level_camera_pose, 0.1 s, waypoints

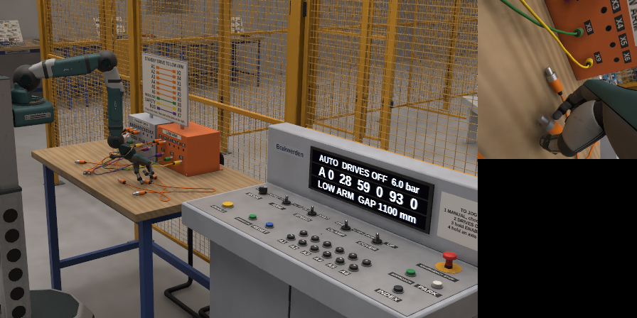R -413 959 2894, 25 92 -31, 77 0 64, 18, tips 15 24 124, 15 70 126, 6 44 74. Base. Camera 1824, 0 28 96, 100 -2 0
R397740974525592469577500564018t500500500i500500500m500500500 B500500500

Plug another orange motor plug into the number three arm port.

R397740974526591468578500563010t500505500i500494500
